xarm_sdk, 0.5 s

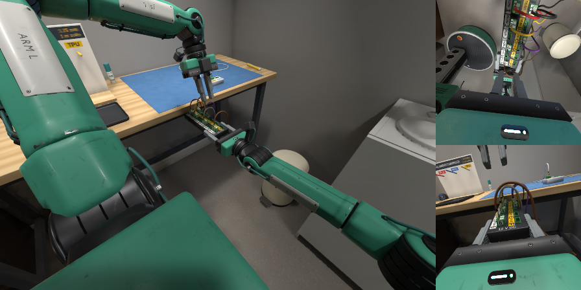R 440 481 819, -1 100 2, 100 1 -1, 70. L 436 517 941, 0 -37 -93, 100 1 0, 21. Camera 108 68 1210, 48 57 -66, 77 -64 0
right.set_servo_cartesian([439.7, 481.5, 818.8, -21.2, -89.1, -68.0])
right.set_gripper_position(540)
left.set_servo_cartesian([435.9, 517.4, 940.5, 180.0, 21.4, 90.6])
left.set_gripper_position(161)

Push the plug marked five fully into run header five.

right.set_servo_cartesian([439.5, 495.2, 806.6, -10.1, -88.8, -79.0])
right.set_gripper_position(463)
left.set_servo_cartesian([459.2, 590.1, 929.0, 179.9, 21.3, 90.6])
